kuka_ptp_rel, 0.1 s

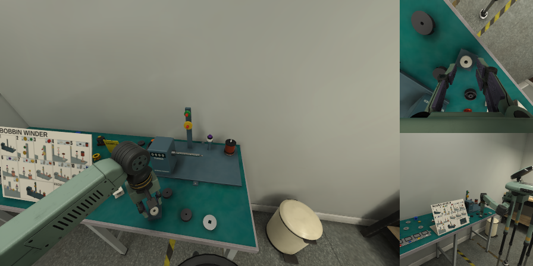R joints -113 94 76 137 77 96 108, 456 219 61, 0 0 -100, -72 70 0, 42. Torso joints 608. Base. Camera 243 12 554, 80 11 -58, 14 -99 0

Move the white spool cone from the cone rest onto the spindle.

PTP_REL {A1 -0.14, A2 -0.52, A3 1.26, A4 0.55, A5 1.25, A6 -0.54, A7 -0.21}
